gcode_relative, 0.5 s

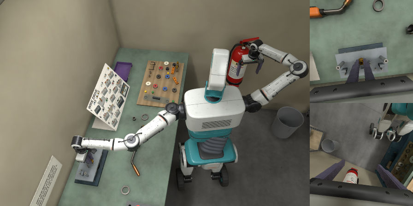R 382 -336 219, 0 0 -100, 0 100 0, 128. L -112 790 116, 0 0 -100, -97 25 0, 16. Base. Camera -770 321 1600, 58 1 -82, -8 -99 -7

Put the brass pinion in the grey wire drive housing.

T2 G91 G1 X0.0 Y-0.1 Z-3.7 A0.0 B0.0 C0.0 S0.0
